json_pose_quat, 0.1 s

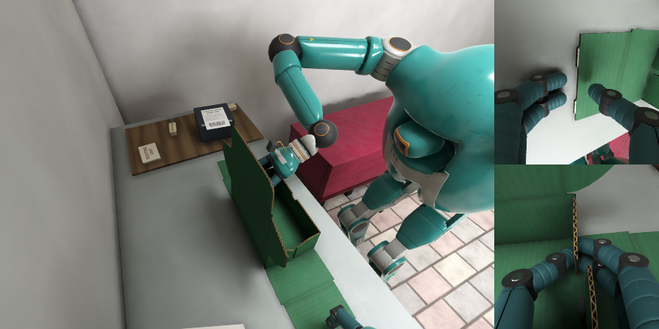R 602 -101 33, 84 -5 -54, -6 -100 1, 0, tips 0 -7 145, 12 7 146, -12 7 147. L 588 267 22, 0 -48 -87, 0 -87 48, 22, tips 0 21 145, 12 -18 146, -12 -18 146. Base. Camera 768 291 530, -27 -66 -70, -92 38 0
{"right": {"position": [0.602, -0.101, 0.033], "rotation": [0.017, 0.877, -0.023, 0.479], "gripper": 0.000, "thumb": [0.000, -0.007, 0.145], "index": [0.012, 0.007, 0.146], "middle": [-0.012, 0.007, 0.147]}, "left": {"position": [0.588, 0.267, 0.022], "rotation": [0.250, 0.968, 0.003, 0.001], "gripper": 0.022, "thumb": [0.000, 0.021, 0.145], "index": [0.012, -0.018, 0.146], "middle": [-0.012, -0.018, 0.146]}, "base": [0.000, 0.000, 0.000]}

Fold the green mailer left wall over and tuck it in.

{"right": {"position": [0.600, -0.102, 0.022], "rotation": [0.025, 0.878, -0.017, 0.477], "thumb": [0.000, 0.021, 0.127], "index": [0.012, -0.019, 0.132], "middle": [-0.012, -0.017, 0.133]}, "left": {"position": [0.588, 0.261, 0.020], "rotation": [0.250, 0.968, 0.003, -0.001], "gripper": 0.025, "index": [0.012, -0.021, 0.147], "middle": [-0.012, -0.021, 0.147]}}
